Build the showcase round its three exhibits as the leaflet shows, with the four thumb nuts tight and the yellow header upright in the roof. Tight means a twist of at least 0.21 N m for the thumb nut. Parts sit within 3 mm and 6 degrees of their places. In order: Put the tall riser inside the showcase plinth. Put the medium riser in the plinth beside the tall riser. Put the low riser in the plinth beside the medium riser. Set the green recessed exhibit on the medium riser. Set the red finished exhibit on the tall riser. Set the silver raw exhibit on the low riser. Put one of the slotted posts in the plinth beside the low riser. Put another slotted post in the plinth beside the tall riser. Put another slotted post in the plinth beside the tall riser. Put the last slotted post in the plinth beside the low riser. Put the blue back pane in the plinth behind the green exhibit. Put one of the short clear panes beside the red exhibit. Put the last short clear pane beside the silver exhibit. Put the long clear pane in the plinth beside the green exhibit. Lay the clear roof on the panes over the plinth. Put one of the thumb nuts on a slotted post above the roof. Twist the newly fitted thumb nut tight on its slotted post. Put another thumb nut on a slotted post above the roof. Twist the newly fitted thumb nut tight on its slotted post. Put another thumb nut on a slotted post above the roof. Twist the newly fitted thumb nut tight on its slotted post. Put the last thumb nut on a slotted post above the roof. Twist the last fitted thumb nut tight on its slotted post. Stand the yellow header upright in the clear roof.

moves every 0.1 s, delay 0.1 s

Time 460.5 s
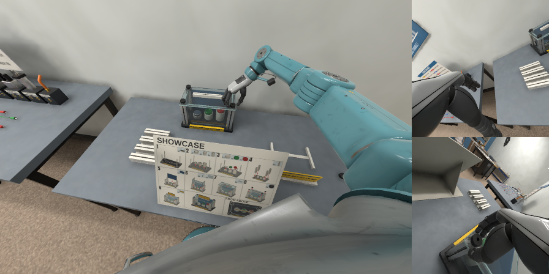C552 R535606383500600500402500481036t515522624i523572626m506572625e574550323 L382544283500600500534500406096t515512623i521394624m504394625e371544210 E480552

Ri500498500m500499500
R500500500t500506500i500495500m500494500
R500500499500501500500t500510500i500495500m500490500
Rt500506500i500494500m500495500
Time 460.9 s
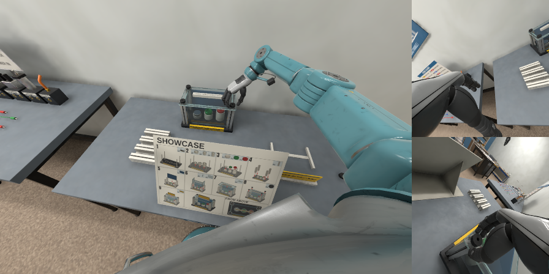C552 R535606383500600500402500482033t515523624i523571626m506571625e574550323 L382544283500600500534500406096t515512623i521394624m504394625e371544210 E480552

R501500500500501500500t500503500i500494500
R501501500500502500500i500498500m500498500
R501501500500504500500t501507498i500497498m500494498
R501501501500508500500t501514496i499494498m500492497
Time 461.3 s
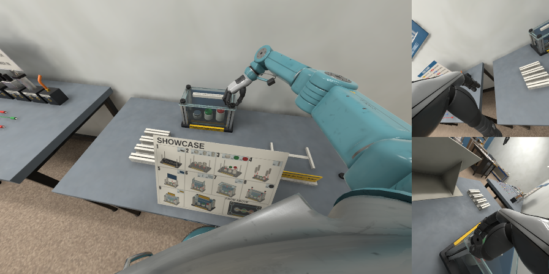C552 R535606382500600500401500484023t515528624i524566626m506567626e576551323 L382544283500600500535500406096t515512623i521394624m504394625e371544210 E480552

R501501501500521500500t502516495i499492497m499490496
R501500500500535500500
R501500499501542500500i499491498e548495481
R501500500501543500500t501515496m500491497
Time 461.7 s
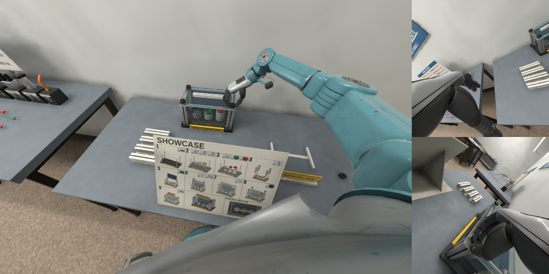C552 R535606382501600500401501512020t516531623i524566625m506565625e587552319 L382544283500600500534500406096t515512623i521394624m504394625e371544210 E480552

R501500500500542501500
R501500500500541501500
R500500499500540501500
R500500499500540500500
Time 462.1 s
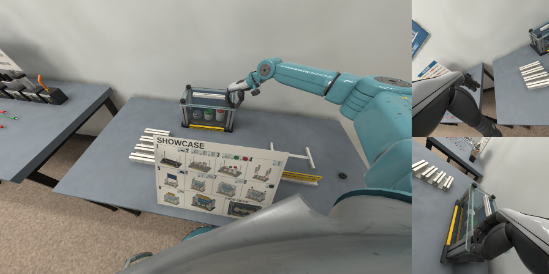C552 R535606382501600499425501566020t516531624i524565625m506565625e599548313 L382544283500600500535500406096t515512623i521394624m504394625e371544210 E480552

R500500500500543500500
R500500500501546500500
R500500500501550500500
R500500501500553500500
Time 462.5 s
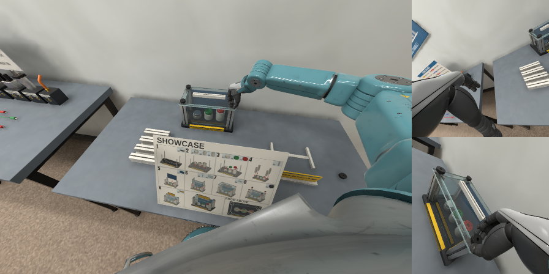C552 R534606382500600500477500597020t516531624i524565625m506565625e598548314 L382544283500600500535500406096t515512623i521394624m504394625e371544211 E480552

R500500501500554500500
R500500501500554500500e455506517
R500500501500555499500
R500500501500555499500
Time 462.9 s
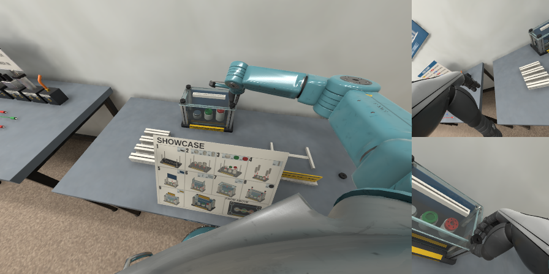C552 R534606382499600500551501586020t516530624i524564625m506564625e583551320 L382544283500600500535500406096t515512623i521394624m504394625e371544211 E480552

R500500501500554500500
R500500501500553500500t501516495i498494498m500493497
R500500500500537499500
hold
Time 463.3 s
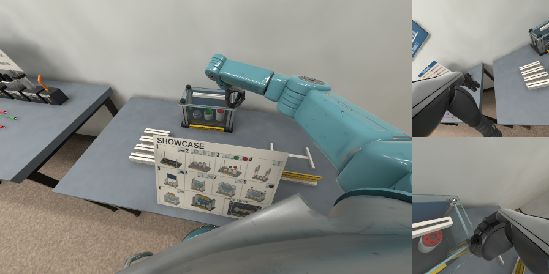C552 R534606382499600500598501517020t515529624i524564625m506564625e556553324 L382544283500600500535500406096t515512623i521394624m504394625e371544210 E480552

Rt502515495i499495498m500493497
R501500499500500500500t501511497i499496499m500495498
Rt502513496i499495499m500494498e501496501
Rt501515495i499494498m500493497
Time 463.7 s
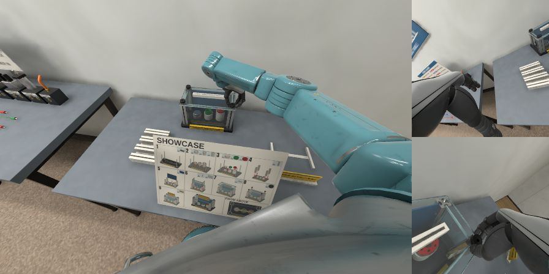C552 R534606382500600500599500511020t515529624i523565625m507564625e555553324 L382544283500600500534500406096t515512623i521394624m504394625e371544210 E480552

Rt501517495i499492498m500492497
hold
Rt501510497i499496499m500495498
R501500500500499500500t500502500i500499500m500499500
R501500501500490500500t500499500i500501500m500501500
